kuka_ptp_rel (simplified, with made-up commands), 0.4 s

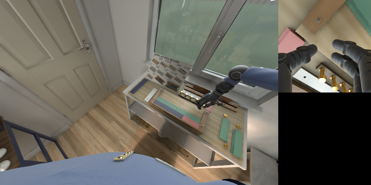R joints 95 61 -113 107 -69 1 29, 672 -422 814, -2 8 -100, -28 96 8, 29, tips 0 -27 176, 15 25 178, -15 25 178. Torso joints 697. Base. Camera 131 10 1509, 63 15 -76, 23 -97 -1

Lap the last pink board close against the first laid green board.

PTP_REL {A1 0.04, A2 -0.61, A3 0.62, A4 -8.27, A5 -1.64, A6 0.41, A7 19.19}
GRIP(29.8)
SET_torso({t1 -4.1})
